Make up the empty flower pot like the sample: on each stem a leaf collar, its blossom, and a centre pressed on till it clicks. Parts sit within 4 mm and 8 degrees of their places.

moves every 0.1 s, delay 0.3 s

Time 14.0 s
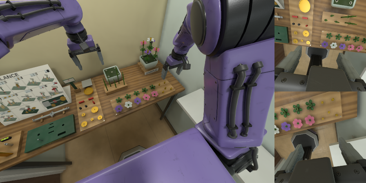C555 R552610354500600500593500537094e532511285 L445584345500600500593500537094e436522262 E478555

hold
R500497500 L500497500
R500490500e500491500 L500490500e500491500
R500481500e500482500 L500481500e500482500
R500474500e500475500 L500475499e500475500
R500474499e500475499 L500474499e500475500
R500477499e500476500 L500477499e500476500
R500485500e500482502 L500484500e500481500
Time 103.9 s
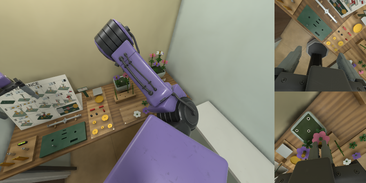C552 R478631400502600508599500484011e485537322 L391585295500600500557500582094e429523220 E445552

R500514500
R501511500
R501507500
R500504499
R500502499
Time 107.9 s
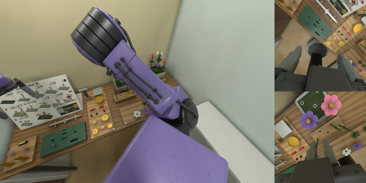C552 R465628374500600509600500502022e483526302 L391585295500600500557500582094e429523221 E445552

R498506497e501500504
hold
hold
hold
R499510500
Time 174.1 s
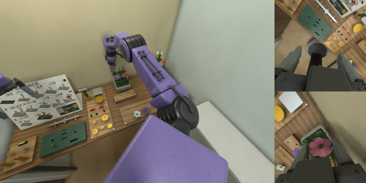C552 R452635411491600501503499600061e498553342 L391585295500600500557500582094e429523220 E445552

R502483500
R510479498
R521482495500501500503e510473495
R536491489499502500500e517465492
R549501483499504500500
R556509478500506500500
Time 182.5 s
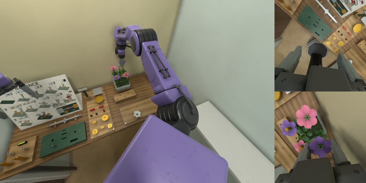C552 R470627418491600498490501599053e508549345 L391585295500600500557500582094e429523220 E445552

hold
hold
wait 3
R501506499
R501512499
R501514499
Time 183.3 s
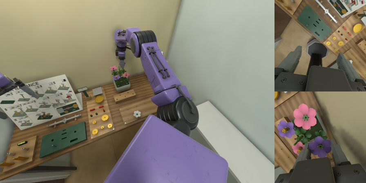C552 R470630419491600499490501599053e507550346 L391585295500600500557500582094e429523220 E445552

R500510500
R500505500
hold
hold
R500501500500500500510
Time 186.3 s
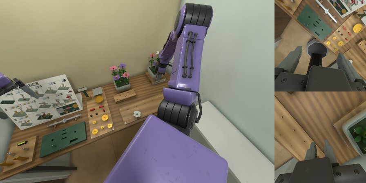C552 R544647395491600500506500600023e544530339 L391585295500600500557500582094e429523220 E445552

R551531484500503499500e516523510
R548534485501503499500e517527511
R539534487e517528509
R526529491
R512520496500501500500
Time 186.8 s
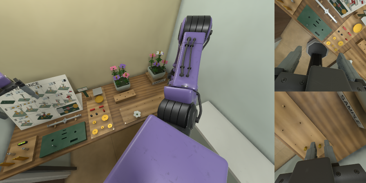C552 R571662386491600500512501599023e551538343 L391585295500600500557500582094e429523220 E445552

R504510499
hold
hold
hold
hold
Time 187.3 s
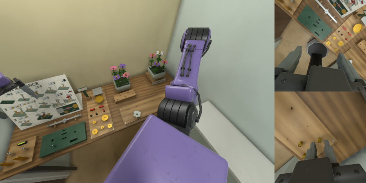C552 R580672383491600501514501599023e557547345 L391585295500600500557500582094e429523220 E445552

R499509498
R498517497
R499520498
R499517499
R500511499
R499505500
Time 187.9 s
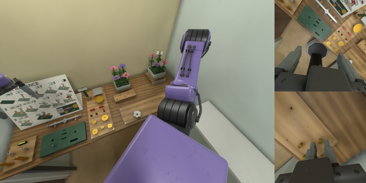C552 R580675383491600501514501599023e558549346 L391585295500600500557500582094e429523220 E445552

hold
hold
R500500499
R500500500500500500478
hold
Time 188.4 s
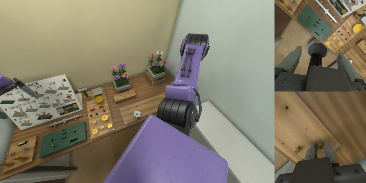C552 R579680383491600501514500599023e559553347 L391585295500600500557500582094e429523220 E445552

R500500500
hold
hold
hold
R500492499
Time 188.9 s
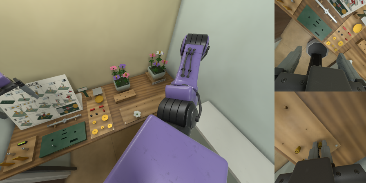C552 R579680383491600501514500599011e559553347 L391585295500600500557500582094e429523220 E445552

R499483500
R494475503
R486472507
R473469513500499500500
R462468517
R454468520500499500500
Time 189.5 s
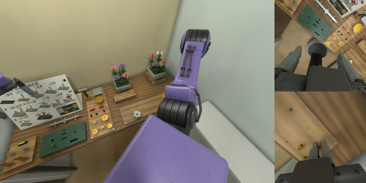C552 R578673384491600501514500599011e557549346 L391585295500600500557500582094e429523220 E445552

R451470520500498500500
R450471519
R450472518e464485496
R449472517500499500500
R448473516500498500500
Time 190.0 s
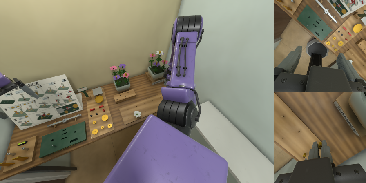C552 R559659392492600501512500599011e545538344 L391585295500600500557500582094e429523220 E445552

R447474516
R448475515499498501500
R448475514499498501500
R447475513500498500500
R446476512500498500500e471498491
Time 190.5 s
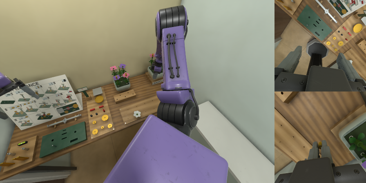C552 R537647399492600501511500599011e529532341 L391585295500600500557500582094e429523220 E445552

R445477511500498500500e472500492
R445477511500498501500e475502493
R445477510
R445478509500498501500
R444479508500498500500
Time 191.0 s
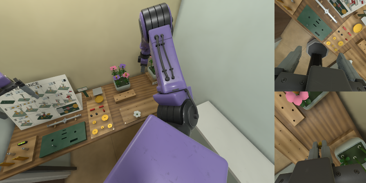C552 R509635406492600500507500600011e516530338 L391585295500600500557500582094e429523220 E445552

R443481507500498500500
R443482506
R442484505
R442486504500499501500
R443491502500498501500
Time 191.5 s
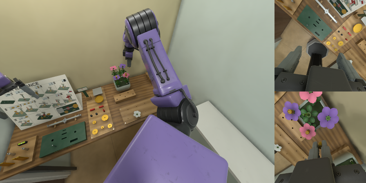C552 R483625410492600500504500600011e505533336 L391585295500600500557500582094e429523220 E445552

R447497501
R460505500
R475511500
R489509500
hold
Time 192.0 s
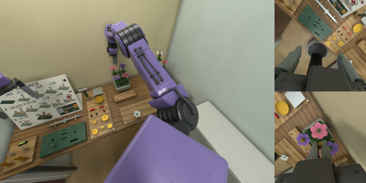C552 R456620411492600500502501600011e496543337 L391585295500600500557500582094e429523220 E445552

R500500499
hold
hold
R500506500
R500512501
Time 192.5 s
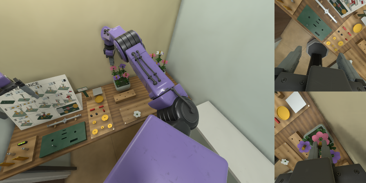C552 R452623411491600500502500600011e493549338 L391585295500600500557500582094e429523220 E445552

R501515501
R500512501e495507499
R500508500e496504498
R500505499
R500503499
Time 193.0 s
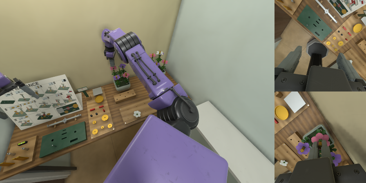C552 R452627411491600500502500600011e493550338 L391585295500600500557500582094e429523220 E445552

R501503500
R501503500
hold
hold
R499499500
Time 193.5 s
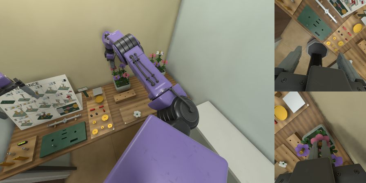C552 R452630411491600500502500600011e492552338 L391585295500600500557500582094e429523220 E445552

hold
hold
R501501500
R501503500
R500506500
R500508500
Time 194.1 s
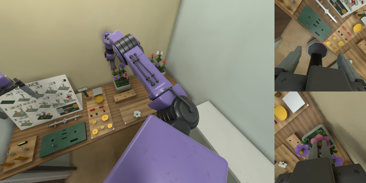C552 R452630411491600500502500600011e492552338 L391585295500600500557500582094e429523220 E445552

R500509499
R501511500
hold
R501510501
R500505501
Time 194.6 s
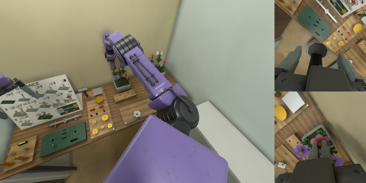C552 R452631412491600500502500600011e492553339 L391585295500600500557500582094e429523221 E445552

R500501501
R500500501
R500500500
hold
hold
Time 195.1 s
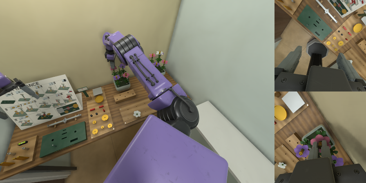C552 R452631411491600500502500600011e492553339 L391585295500600500557500582094e429523221 E445552

hold
hold
R500500500500500499509
R500500500500500500510
R500500500500500500507
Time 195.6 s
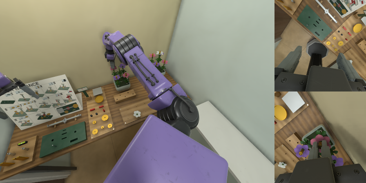C552 R452631411491600500502500600011e492552338 L391585295500600500557500582094e429523220 E445552

R500498500
R500491500
R501483499
R508475497
R516471494500501500504
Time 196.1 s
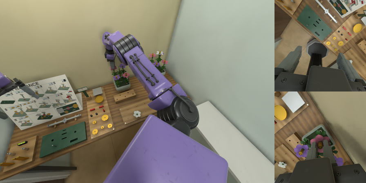C552 R452630411491600500502500600018e492553338 L391585295500600500557500582094e429523220 E445552

R532476489500502500500
R546485484500503500500
R555497480500503500500e516459481
R557505479500504499500
R557511480500504499500
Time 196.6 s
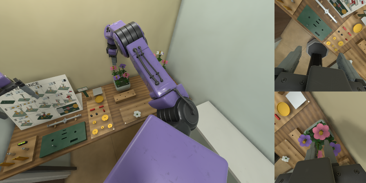C552 R460620408491600500504500600022e495542335 L391585295500600500557500582094e429523220 E445552

R556514481499504499500
R556517481499504499500
R556519481499505499500e518487497
R556520481500505500500e518490498
R554520481500505500500
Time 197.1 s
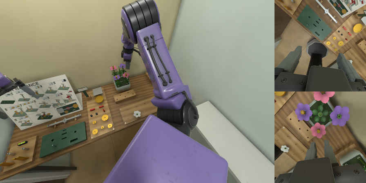C552 R486623399491600501510500599022e504526328 L391585295500600500557500582094e429523220 E445552

R554522481500505499500
R553523481500505499500
R554524481500505499500
R553524482500506500500
R553524482500505500500e527504511
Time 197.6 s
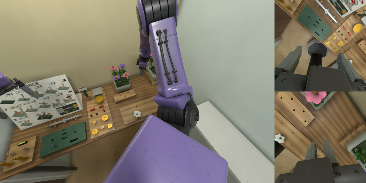C552 R512633391491600502518500598022e514521328 L391585295500600500557500582094e429523220 E445552

R552525482500505500500e528506511
R552526482500505499500
R551527482500505499500
R551527482500505499500
R551528482500505499500
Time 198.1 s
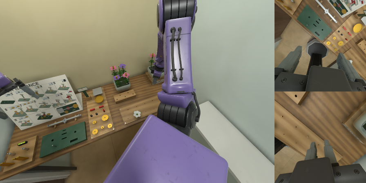C552 R537645382491600503527500596022e527522333 L391585295500600500557500582094e429523220 E445552

R551529482500504500500
R550531483500504500500e532522511
R548532483500504500500e524526513
R544532484500503499500e517528514
R534528488500502499500e514526512
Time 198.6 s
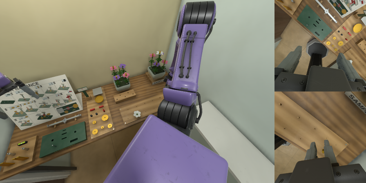C552 R562658374491600503534500594022e545528337 L391585295500600500557500582094e429523220 E445552

R522522492e509520509
R511512496e504512505
hold
hold
hold
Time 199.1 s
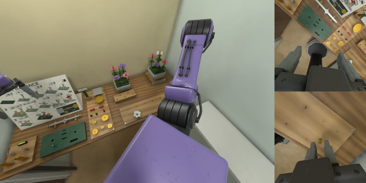C552 R578672368492600503537501593022e554540343 L391585295500600500557500582094e429523220 E445552

hold
R499509499
R499517499
R499520498
R499516499
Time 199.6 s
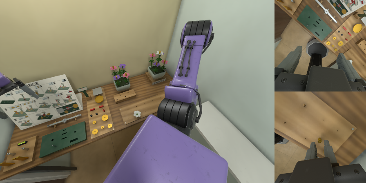C552 R579672368492600503537500593022e555541344 L391585295500600500557500582094e429523220 E445552

R499510500
R500505500
hold
hold
hold
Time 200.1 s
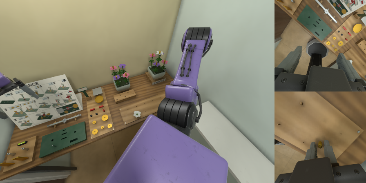C552 R578679367492600503537500593022e558547345 L391585295500600500557500582094e429523220 E445552

R500500500500500500478
hold
hold
hold
hold
hold
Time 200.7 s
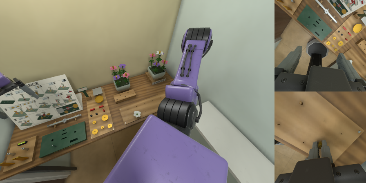C552 R578680367492600503537500593011e558547345 L391585295500600500557500582094e429523220 E445552

R500491500
R498481500
R492473503
R483470507
R470468514
R459467519
R451468523500500500500e453478495
R449469524e452482494
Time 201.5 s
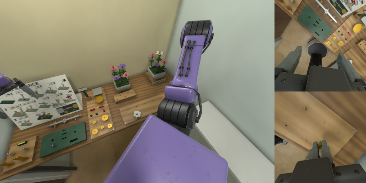C552 R575671369492600503537500593011e553540343 L391585295500600500557500582094e429523220 E445552

R449471524e454485492
R449472524e458488490
R449472524e460491489
R448473524e462493488
R447473525e464496488
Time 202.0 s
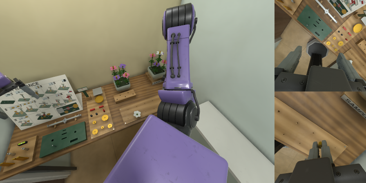C552 R554656379493600504538499593011e532530340 L391585295500600500557500582094e429523220 E445552

R447474525e467499489
R447475525e471501490
R448475525e474503491
R448476525e476506493
R447476525e479508495
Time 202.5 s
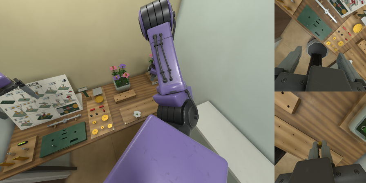C552 R529643391493600503538500593011e514527335 L391585295500600500557500582094e429523220 E445552

R446477526e481510498
R447477526e483512501
R446478526e485515504
R446480526e488519507
R446483526e490524510
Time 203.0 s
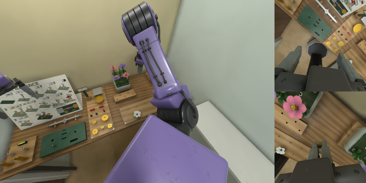C552 R504632402493600503538500593011e502530331 L391585295500600500557500582094e429523220 E445552

R448486525e492528513
R458493520e494527513
R471500514
R485503507
hold
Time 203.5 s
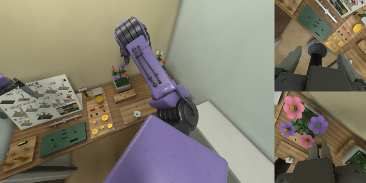C552 R478623415493600503538500593011e496540335 L391585295500600500557500582094e429523220 E445552

hold
hold
hold
R500506501
R500512501
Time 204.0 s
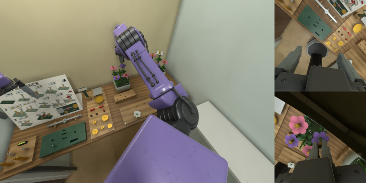C552 R471623418492600503538500593011e495546338 L391585295500600500557500582094e429523220 E445552

R500515500
R500512500
R500508499
R500504500
R500503500
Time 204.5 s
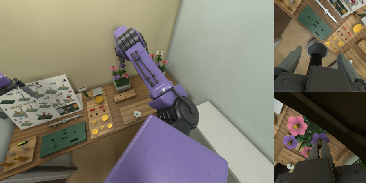C552 R470627418492600503538500593011e495548338 L391585295500600500557500582094e429523220 E445552

R500504500
hold
hold
hold
hold
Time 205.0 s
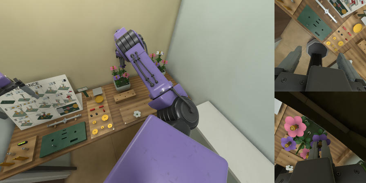C552 R471629419492600504538500593011e495549339 L391585295500600500557500582094e429523220 E445552

hold
R500501500
R500503500
R501506500
R501508499
R501510499
R500511500
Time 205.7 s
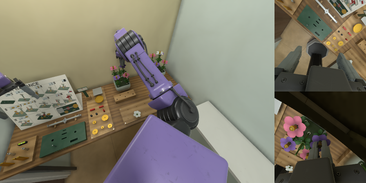C552 R471630418492600503538500593011e495550339 L391585295500600500557500582094e429523220 E445552

hold
hold
R501505501
R502501501
R501500501
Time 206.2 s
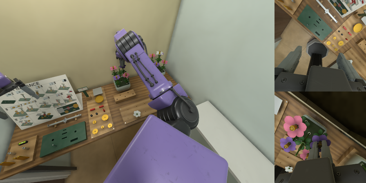C552 R470631419492600504537499593011e494550340 L391585295500600500557500582094e429523221 E445552

hold
hold
hold
R500500500500500500509
R500500500500500500510
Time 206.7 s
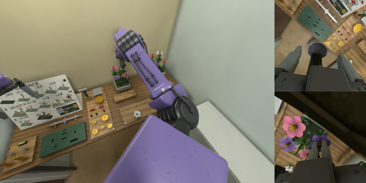C552 R471631418492600503537500593011e495549339 L391585295500600500557500582094e429523220 E445552

R500500500500500500507
R500498500
R500491500
R500483499
R502473493500501500500
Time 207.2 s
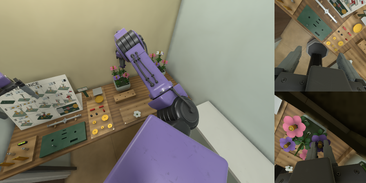C552 R471631418492600503537500593018e495550339 L391585295500600500557500582094e429523220 E445552

R505468485500501500540
R510474470500502500540e494462472
R516486456500503500540e491459462
R519500446499504500512
R520510443499504499500
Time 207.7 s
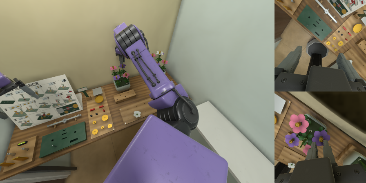C552 R471622416492600504538500592026e495543336 L391585295500600500557500582094e429523220 E445552

R520518444499504499500
R520523445499504499500
R520526446499504500500e496485472
R519528447499505500500
R518530448499505499500
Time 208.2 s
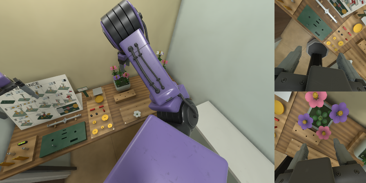C552 R479622393492600505544499590068e492526318 L391585295500600500557500582094e429523220 E445552

R518531449500505499500
R518532450500504500500
R518534451499504500500
R517535452499505500500e510498510
R516536454499505500500
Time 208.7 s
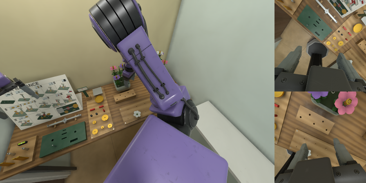C552 R488635369493600505550500586068e492520308 L391585295500600500557500582094e429523220 E445552

R515535459500504500500
R513533464500503500500
R513532467500503499500e570517564
R513536468499503499500e578536569
R511538471
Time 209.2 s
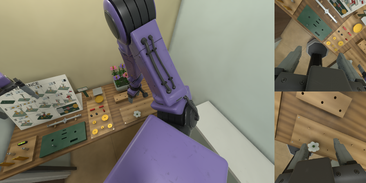C552 R496652347492600505557500582068e500518315 L391585295500600500557500582094e429523220 E445552

R507534480500502501500
R503526488
R501514495501501500500
hold
hold
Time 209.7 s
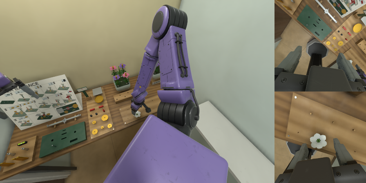C552 R501669332493600504559500580068e528534343 L391585295500600500557500582094e428523220 E445552

R500500499
hold
R500500500
R500502500
R499509499500501500500
